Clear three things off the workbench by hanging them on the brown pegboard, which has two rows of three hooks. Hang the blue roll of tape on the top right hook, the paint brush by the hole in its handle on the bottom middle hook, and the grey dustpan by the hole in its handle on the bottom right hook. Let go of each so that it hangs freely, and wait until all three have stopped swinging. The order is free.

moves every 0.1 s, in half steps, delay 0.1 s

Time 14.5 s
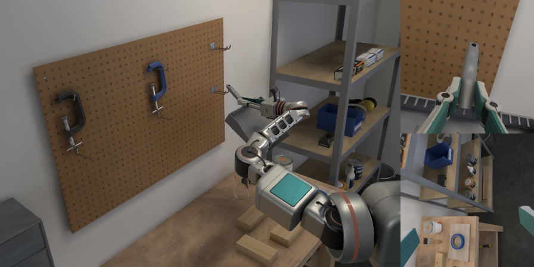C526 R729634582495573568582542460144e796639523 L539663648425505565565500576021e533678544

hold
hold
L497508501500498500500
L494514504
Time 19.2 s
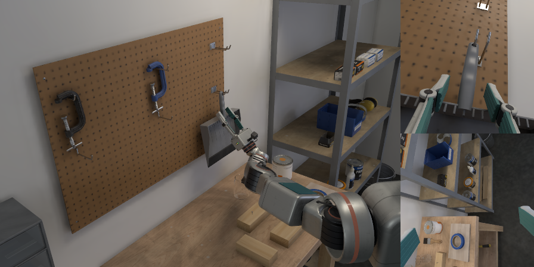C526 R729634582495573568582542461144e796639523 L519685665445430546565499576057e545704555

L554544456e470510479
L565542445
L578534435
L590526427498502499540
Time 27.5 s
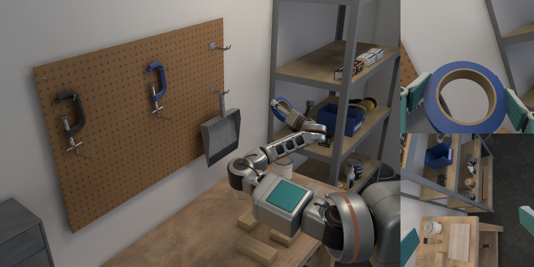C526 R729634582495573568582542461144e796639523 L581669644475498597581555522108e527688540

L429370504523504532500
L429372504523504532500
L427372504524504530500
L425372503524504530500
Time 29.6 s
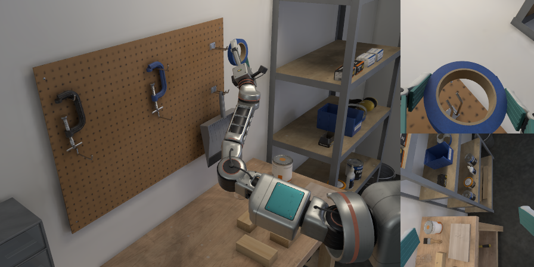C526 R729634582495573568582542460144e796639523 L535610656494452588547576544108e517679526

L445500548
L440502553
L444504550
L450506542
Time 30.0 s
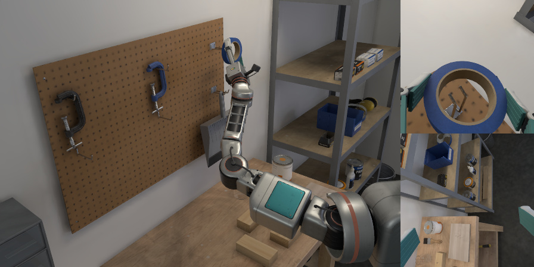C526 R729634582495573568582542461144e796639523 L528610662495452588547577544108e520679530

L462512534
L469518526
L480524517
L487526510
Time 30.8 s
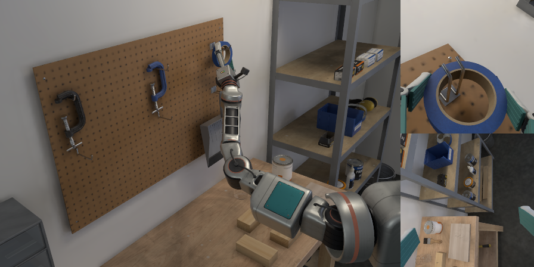C526 R729634582495573568582542461144e796639523 L519616669494452588547576544108e524685536

hold
hold
hold
L500500500
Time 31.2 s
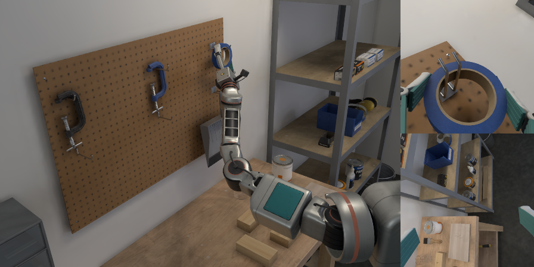C526 R729634582495573568582542460144e796639523 L519618669494452588547576545108e524686536

L500500500500500500535
hold
hold
L500500500
hold
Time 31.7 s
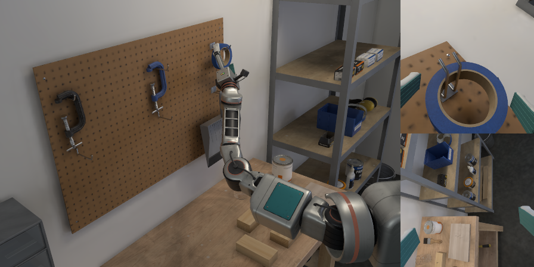C526 R729634582495573568582542461144e796639523 L519618669494452588547576545144e524686536

hold
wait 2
L507512475
L515522450
L525532426
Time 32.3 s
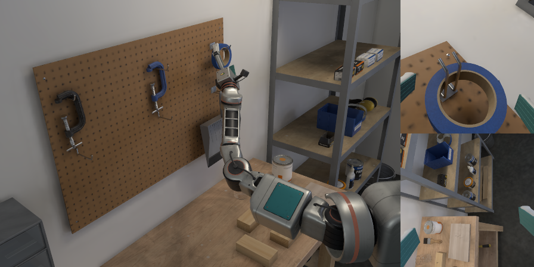C526 R729634582495573568582542461144e796639523 L519618669494452588547576545144e523687536

L536530415
L557526413500500500500
L571528420501498498460
L572548444503492493460
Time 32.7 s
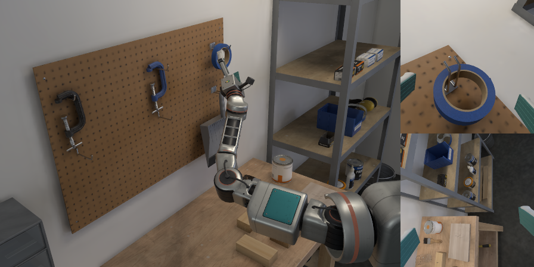C526 R729633582495573568582542460144e796639523 L524623656494452588547576545144e514690524

L561572474507486488460
L546600504510480481460
L535618526513476475460e533572555
L531630535513476469460e548580571
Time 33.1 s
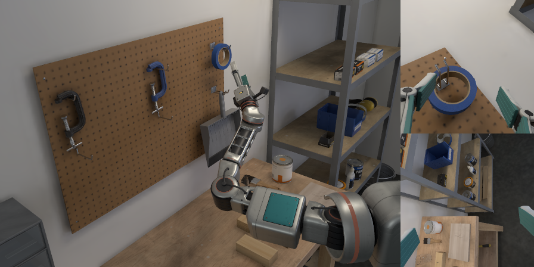C526 R729633581495573568582542461144e796639523 L535632650486451586548572550093e513696522

L533636536510476465465
L538638534508478460500
L540642533503478458500
L542642529500480454500
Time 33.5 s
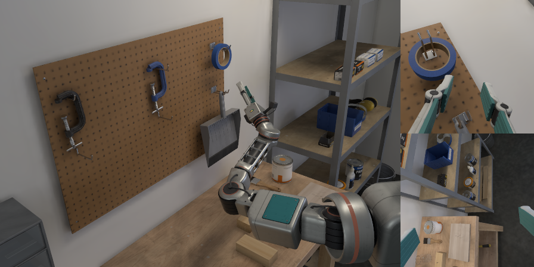C526 R729633582495573568582542460144e796639523 L540653655466450580553560560045e521709533

L545640526496480453500
L550638521494482452500
L550636519493484451500
L553632518490484452500
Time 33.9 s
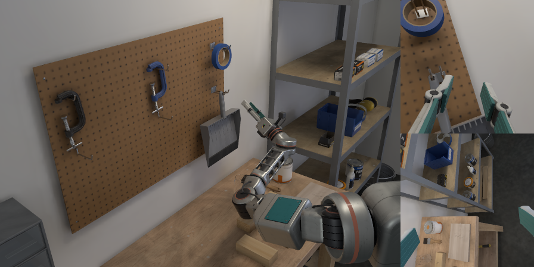C526 R729634582495573568582542460144e796639523 L547676659447462576560546565045e535723543

L552630516488486451500
L555624515486486451500e605556534
L556622511486486451500
L556620511484486452500
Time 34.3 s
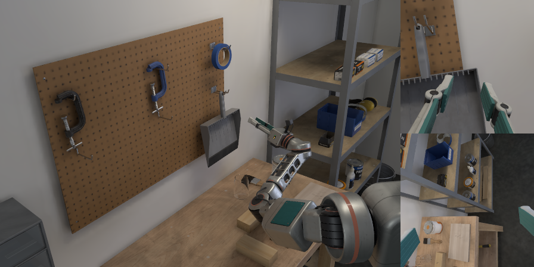C526 R729634582495573568582542460144e796639523 L555697662433483573566532568045e552735550

L557620509484488452500
L558620507481488453500
L560622506481488453500
L563622505480488455500
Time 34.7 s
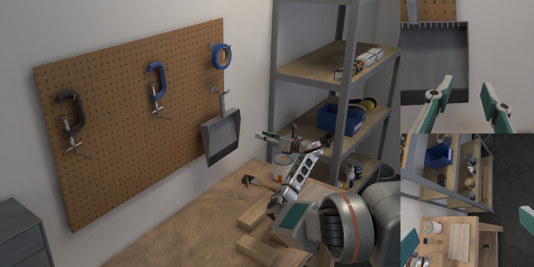C526 R729634582495573568582542460144e796639523 L564716664427508568568520571045e568742554

L565624506482488455500
L567628505481490457500
L570630504479490456500
L568630503479490456500
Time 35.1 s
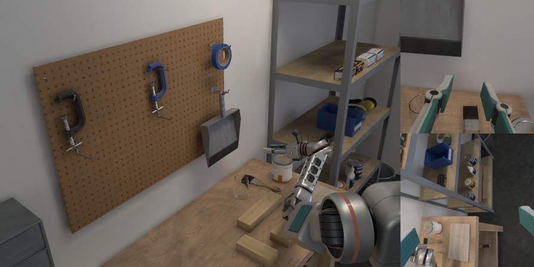C526 R729634582495573568582542460144e796639523 L574736665428533561567510573045e584745555

L564626503479490458500
L548618505480490461500
L530608506483490464500
L509598508484492467500
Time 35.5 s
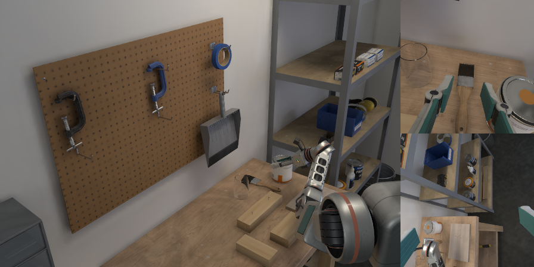C526 R729634582495573568582542460144e796639523 L585757665435556552564504576045e596743556

L496586509486492472500
L494558508489496480500
L496532505
hold
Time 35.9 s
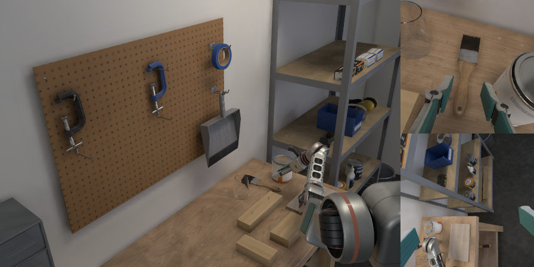C526 R729634582495573568582542460144e796639523 L585771667443569544561500579045e599739559

hold
hold
hold
L491524507
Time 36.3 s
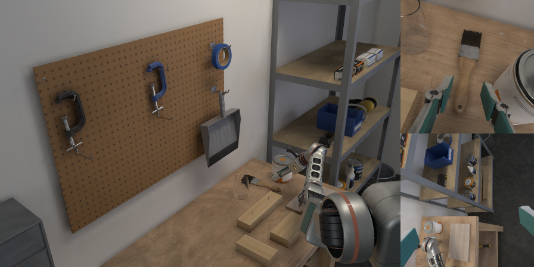C526 R729634582495573568582542461144e796639523 L585773667444571543561500579045e598738559

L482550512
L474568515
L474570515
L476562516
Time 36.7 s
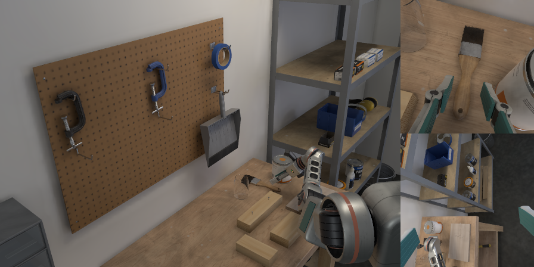C526 R729634582495573568582542461144e796639523 L583780669444571543561500579045e598737559

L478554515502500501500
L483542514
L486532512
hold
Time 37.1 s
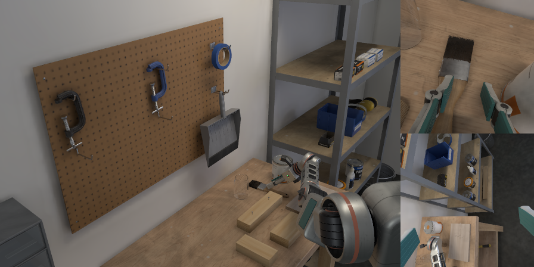C526 R729633581495573568582542461144e796639523 L579787671443570543561500580045e598734561

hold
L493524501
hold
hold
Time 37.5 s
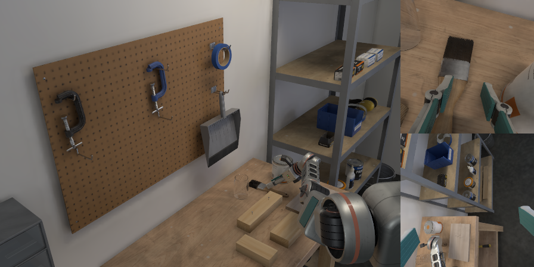C526 R730633581495573568582542461144e796639523 L579788672442570543560501580045e600731562

L496502500
L498480499501500498500
L507466490
L518454477
L534462456
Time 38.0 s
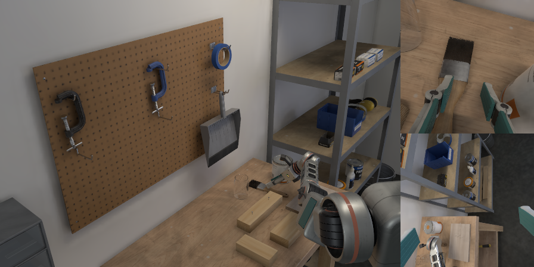C526 R729634582495573568582542460144e796639523 L579786672443570543560501580045e598733561

L540474441500498500500e496570464
L544484432
L543486429498496499500
L534490447
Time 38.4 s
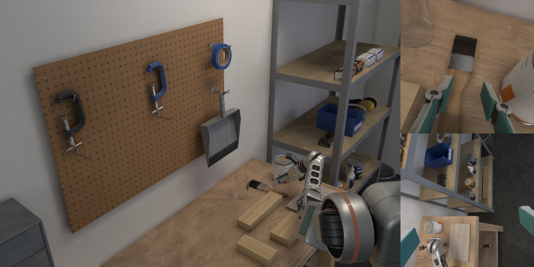C526 R729634582495573568582542460144e796639523 L585780664443570543560500580045e597745555

L520494469
L507498490
hold
hold
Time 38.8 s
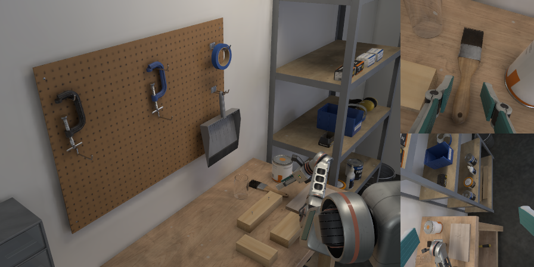C526 R729634582495573568582542461144e796639523 L589779657443571542560500580045e598750552

hold
hold
L495514502
L491530505
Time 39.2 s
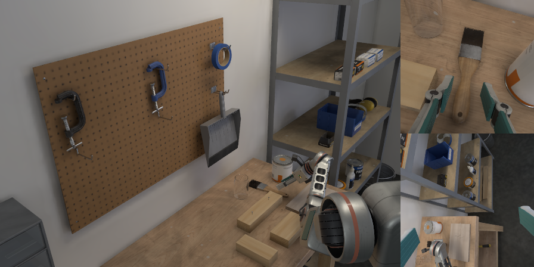C526 R729634582495573568582542461144e796639523 L589779657443571542559500580045e599750552

L489542506
L488544508
L488542508501500498500
L488538508
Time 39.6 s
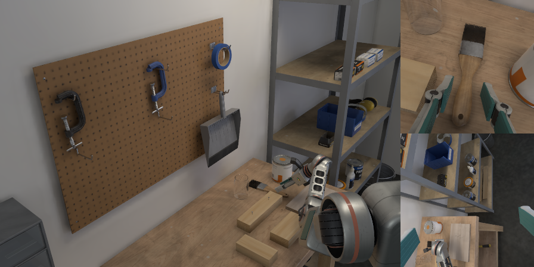C526 R729634582495573568582542461144e796639523 L588784658443571542559500581045e598750552

L491530505
L493522506
hold
hold
